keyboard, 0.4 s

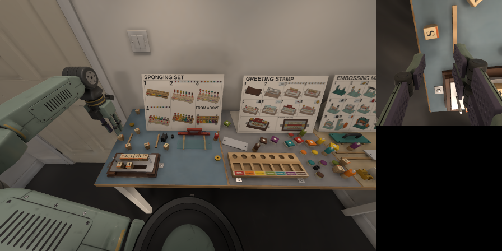R -346 432 397, 3 100 -2, 100 -3 -9, 35. Base. Head 0 46. Camera 539, 0 72 70, 100 0 0

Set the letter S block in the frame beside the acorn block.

> a7 f27 w11 i1 q6 j1
